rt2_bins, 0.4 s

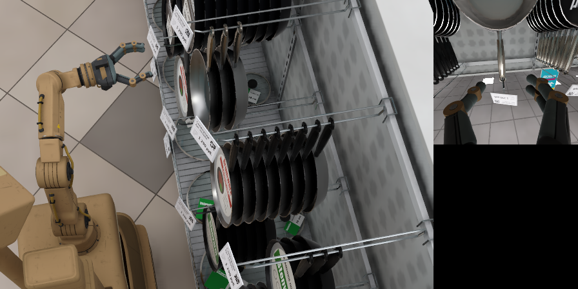R 333 -258 1115, 10 -99 0, 99 10 0, 63, tips 0 -39 122, 10 39 123, -10 39 123. Camera -519 -236 2524, 39 -10 -92, -19 -98 3

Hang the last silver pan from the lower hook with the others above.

1 128 128 128 128 128 128 102 128 128 128 128 128 128 128 128 128
